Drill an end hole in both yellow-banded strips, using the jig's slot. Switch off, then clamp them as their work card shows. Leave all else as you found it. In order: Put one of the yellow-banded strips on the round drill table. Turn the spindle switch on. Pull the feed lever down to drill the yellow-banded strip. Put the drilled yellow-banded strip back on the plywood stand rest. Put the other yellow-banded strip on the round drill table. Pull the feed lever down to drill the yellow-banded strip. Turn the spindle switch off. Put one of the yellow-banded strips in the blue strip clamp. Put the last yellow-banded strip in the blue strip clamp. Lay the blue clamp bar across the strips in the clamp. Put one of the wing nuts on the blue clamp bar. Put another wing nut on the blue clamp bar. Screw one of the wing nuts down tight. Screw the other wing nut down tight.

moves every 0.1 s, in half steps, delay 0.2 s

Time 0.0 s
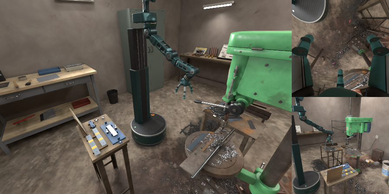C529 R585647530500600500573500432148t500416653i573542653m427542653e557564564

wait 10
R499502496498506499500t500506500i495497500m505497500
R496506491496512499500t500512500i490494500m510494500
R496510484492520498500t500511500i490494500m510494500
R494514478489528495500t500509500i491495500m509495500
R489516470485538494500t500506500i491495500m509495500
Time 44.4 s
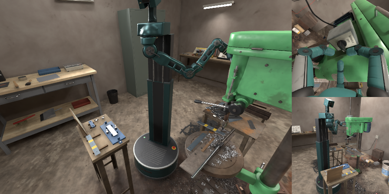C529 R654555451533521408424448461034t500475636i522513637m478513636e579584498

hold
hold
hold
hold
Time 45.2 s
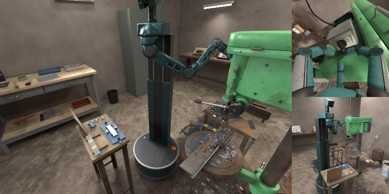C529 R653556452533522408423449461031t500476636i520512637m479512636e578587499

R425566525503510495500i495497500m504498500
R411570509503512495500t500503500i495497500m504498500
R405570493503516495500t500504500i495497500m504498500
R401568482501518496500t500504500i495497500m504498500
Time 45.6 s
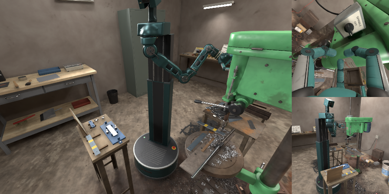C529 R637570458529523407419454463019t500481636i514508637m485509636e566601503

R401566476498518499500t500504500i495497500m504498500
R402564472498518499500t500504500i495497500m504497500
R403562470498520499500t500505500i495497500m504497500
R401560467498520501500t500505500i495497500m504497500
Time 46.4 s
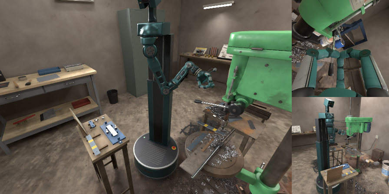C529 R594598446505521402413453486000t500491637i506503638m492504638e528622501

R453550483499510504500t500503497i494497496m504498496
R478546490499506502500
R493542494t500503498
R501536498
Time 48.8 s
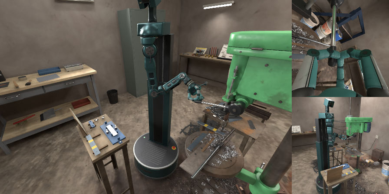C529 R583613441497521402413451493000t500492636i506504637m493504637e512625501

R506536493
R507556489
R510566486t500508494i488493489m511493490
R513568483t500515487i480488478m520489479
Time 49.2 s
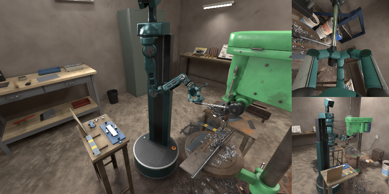C529 R584619440497520402413452493000t500492636i506503637m493504636e510625501

R513564481t500519483i476486471m524486472
R510550484t500514487i480489478m519489479
R507534489t500510491i484491484m515491485
R506522491t500506494i489494489m511494490
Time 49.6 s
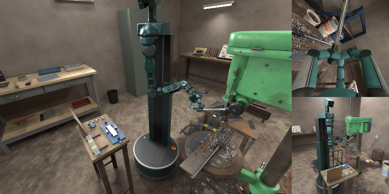C529 R587631437496520402413452493000t500493635i505503635m494504635e509625501

R504516493t500502498i494496495m506497495
R503512495t500498500i499500499m500500499
R503510497t500498501i500500499
R503506497i500500499m500500499
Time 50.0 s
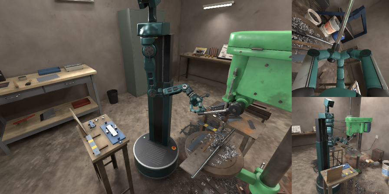C529 R588635436497520402413452493000t500492634i506503635m493504635e510625501

R503508497t500505496i490494491m509495492
R503508495t500511490i482490481m518490482
R503508495t500514486i478487474m521488475
R503508495t500514487i479488476m520488477
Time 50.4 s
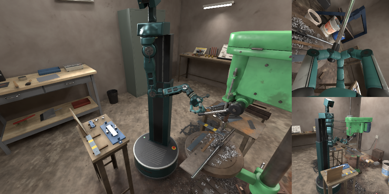C529 R588635435497520402413452493000t500493633i506504634m493504634e510625500

R503510495t500511490i482490481m517490482
R503510495t500493503i506503503m495503503
R503510495t500496503i503502503m497502503
R503512495i504502503
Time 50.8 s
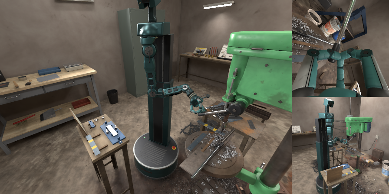C529 R588636435497520402413452493000t500493633i506504634m494504633e510625500

R503512495t500495504i503502502m497502502
R503512495t500495504i501500501m499501501
R503512495t500496505m500500501
R502512494i503501500m497502500
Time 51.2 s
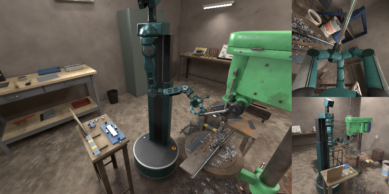C529 R589636435497520402413452493003t500494631i510506636m490506636e511625500

R502512494t500496505i502501500m498501500
R502512494t500497505
R502512494t500497505m498501500
R500512494t500498505m499501500
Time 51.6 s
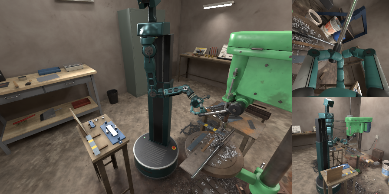C529 R589637435497520402413452493005t500496631i512507637m488507636e511625500

R500514492t500498505
Rt500496503i496498497m503498498
R502514492t500503498i486492488m513492489
Rt500510493i478487479m522487480
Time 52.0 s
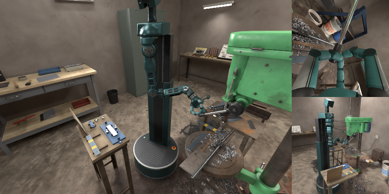C529 R589638434497520402413452493004t500497631i512507636m487507636e511625500

R502514492t500512491i477487477m524486477
R502514492t500512491m521488481
R503514490t500512490i478488481m521488481
R501514490
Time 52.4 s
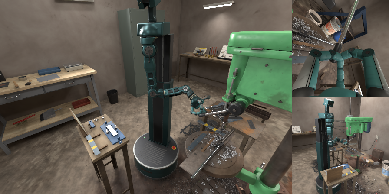C529 R590638434497520402413452493000t500498632i508505633m491505632e511625500

R501514490t500513489i478487480
Rt500497504i498499503m501499503
R501512490t500497504
Rm502499503
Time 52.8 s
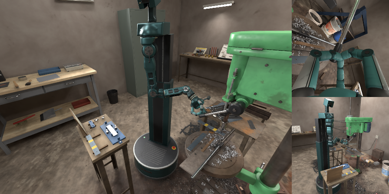C529 R590639434497520402413452493000t500499633i508505634m491505634e512625500

Ri496498501
Rm505497500
Ri495497500
Ri494497499m506497499
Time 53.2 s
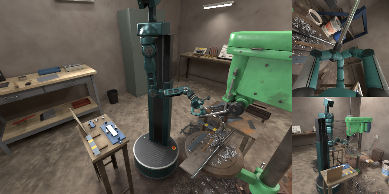C529 R590639434497520402413452493001t500497635i510506637m490506638e512625500

Rt500501500i496498497m504498497
R501508490t500508494i486492488m515492488
R503510490t500515487i477487477m523487477
R503510490t500518483i474485471m527485471
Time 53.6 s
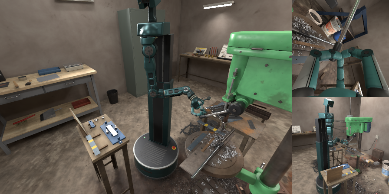C529 R590640434497520402413452493000t500497636i509505637m491505638e512625500

R501510490t500515486i479488478m522488478
R501512490t500516485i478487476m522487476
R501512490t500516483i477487474m523487474
R503512490t500513486i480489479m520489479
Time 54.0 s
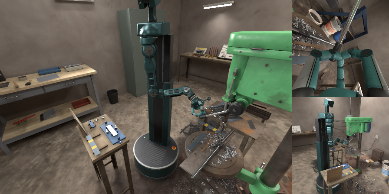C529 R590640433497520402413452493000t500497635i508504636m492504636e512625500

R503512490t500512487i481489480m519489480
R503512490t500511488i483490482m517490482
R503512490t500507492i488493488m512493488
R503512490t500503496i493496493m508496493
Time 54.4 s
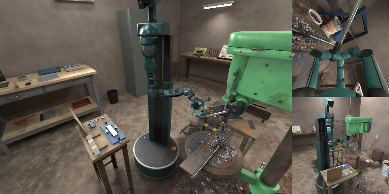C529 R591641433497520402413452493000t500497634i508505635m492504635e512625500

R503512490t500499499i498499498m502499498
R503512490t500496501i502501501m498501501
R503512490
R503512490t500498501i498499499m502499499
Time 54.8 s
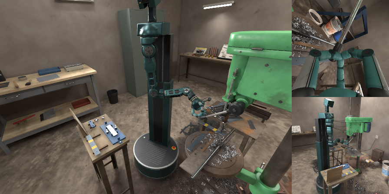C529 R591641432497520402413452493000t500497633i509505634m491505634e513625500

R505512491t500505495i487493489m513493489
Rt500511490i480488479m520488479
R503512490t500512488i479488477m522488477
R503512490t500511489i481489481m519489481
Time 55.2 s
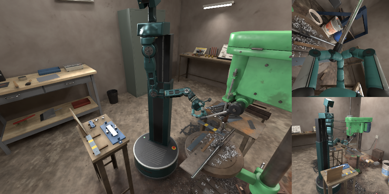C529 R591642432497520402413452493000t500497632i509505633m491505633e513625500

R503512490t500508493i485491487m515491487
R503512490t500505496i489494492m511494492
R503512490t500504496i490494492m510494492
R505514489t500505495i488493490m512493490
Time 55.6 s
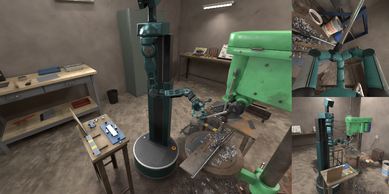C529 R592643432497520402413452493000t500497632i509505632m491505632e513625500

Rt500504496i490494492m510494492
R505514489t500503496i491495492
Rt500502497i492496494m508495494
R503512490t500502498i493496495m507496495
